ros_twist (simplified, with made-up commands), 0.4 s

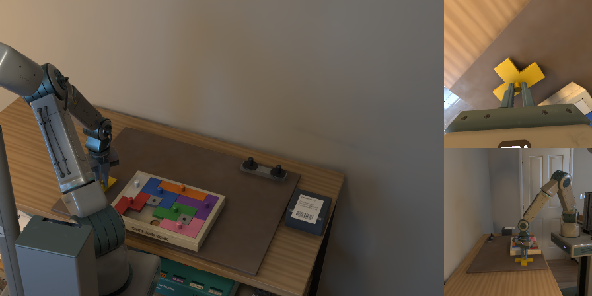R 483 163 41, 0 0 -100, 69 -72 0, 15. Base. Camera -980 -472 1363, 79 14 -59, 21 -98 6

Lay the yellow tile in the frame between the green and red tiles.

twist: {linear: {x: -0.001, y: -0.002, z: 0.024}, angular: {x: 0.00, y: 0.00, z: 0.00}}
gripper: {position: 0.008}
cmd_vel: {linear: {x: 0.000, y: 0.000}, angular: {z: 0.000}}
